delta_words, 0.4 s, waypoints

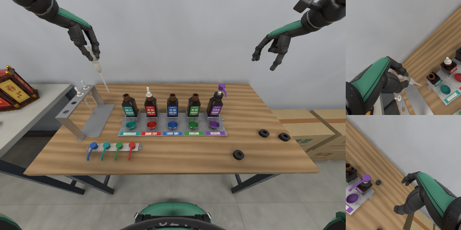R 353 187 452, -1 100 0, -21 0 98, 72, tips 15 3 124, 24 90 126, 6 90 126, -10 40 66, -21 39 59. L -288 159 438, -2 100 0, -17 0 -98, 9, tips 15 -34 124, 24 -57 126, 7 -59 125, -10 -42 58, -21 -41 52. Base. Head 0 41. Camera 517, 0 74 68, 100 0 0

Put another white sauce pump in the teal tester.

R down 1 open 1t500500500i500500500m500500500r500500500l501500500 L right 65 down 13 away 7 cw 20 close 9t501494499i499504499m500503499r500500500l500500500 B500500500
